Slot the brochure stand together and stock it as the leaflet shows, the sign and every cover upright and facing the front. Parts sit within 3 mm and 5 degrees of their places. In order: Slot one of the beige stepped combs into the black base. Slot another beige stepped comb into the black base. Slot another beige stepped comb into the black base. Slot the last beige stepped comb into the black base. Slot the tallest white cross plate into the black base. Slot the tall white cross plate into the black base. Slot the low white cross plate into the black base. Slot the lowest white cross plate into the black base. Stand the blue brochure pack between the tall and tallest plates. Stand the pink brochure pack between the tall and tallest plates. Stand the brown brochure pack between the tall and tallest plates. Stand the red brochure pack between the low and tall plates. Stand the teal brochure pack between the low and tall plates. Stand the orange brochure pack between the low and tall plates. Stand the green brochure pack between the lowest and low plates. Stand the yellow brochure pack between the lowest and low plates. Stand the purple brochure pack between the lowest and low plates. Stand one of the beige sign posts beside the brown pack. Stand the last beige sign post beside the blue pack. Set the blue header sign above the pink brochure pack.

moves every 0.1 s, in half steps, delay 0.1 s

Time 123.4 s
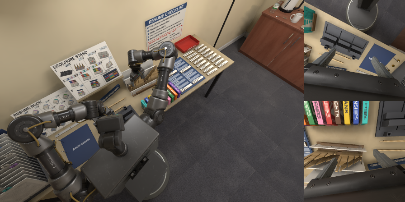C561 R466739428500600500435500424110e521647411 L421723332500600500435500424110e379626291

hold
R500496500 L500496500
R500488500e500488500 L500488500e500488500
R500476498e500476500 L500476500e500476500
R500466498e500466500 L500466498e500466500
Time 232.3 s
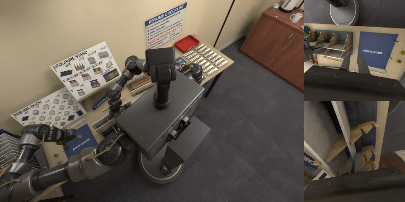C561 R420766355479596484561501421004e469671409 L376730306522597514414526456022e370647238

hold
R502502500500500498515
hold
hold
hold
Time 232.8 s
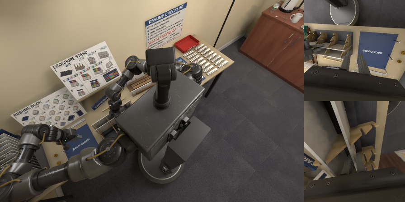C561 R420767355479596484561500421018e469671409 L376730306522597514414526456022e370647238

R500494502
R500484502e496482502
R500462500e495468506
R500430498e495450514
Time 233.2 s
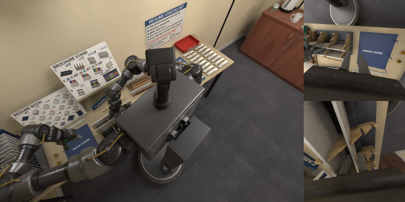C561 R420765355479597484561500421019e468670409 L376730306522597514414526456022e370647238

R500406502e496434518
R502398504e497430518
R511414513498500500503e508438529
R525446532
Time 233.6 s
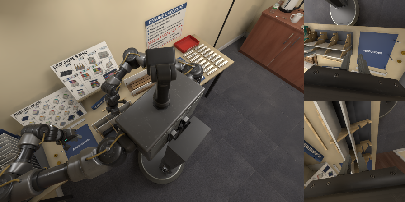C561 R420747356479597484561500421019e468657413 L376730306522597514414526456022e370646238

R539474557496502500500
R553492582492502501500
R564498597490502503500
R569500603490502503500e600502596
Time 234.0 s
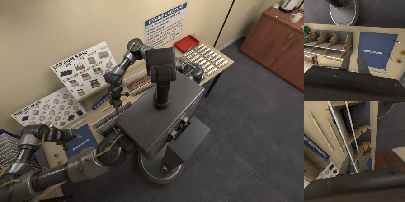C561 R428739367478596482560498420022e477652427 L375730306522597514414526456022e370646238

R571500601490504501500e608500587
R571500601492504501500e615496581
R569500601492502503500
R569498601490502503500
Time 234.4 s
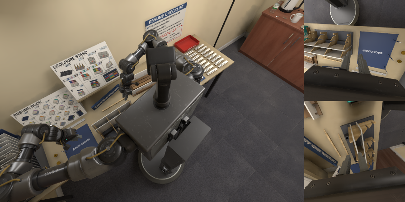C561 R443739389476594476558494419022e500652447 L376730306522597514414526456022e370647238

R566498599490504503500
R562502593492502503500e609496533
R553508578494502500500e586494521
R536522551496502500500
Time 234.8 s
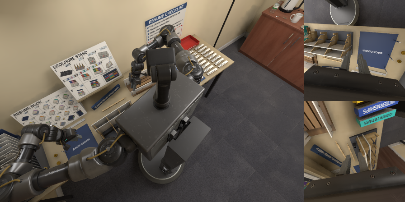C561 R457739411473591470557490418022e527652458 L376729306522597514414526456022e370647238

R518530529
R507526511
R500518504
hold
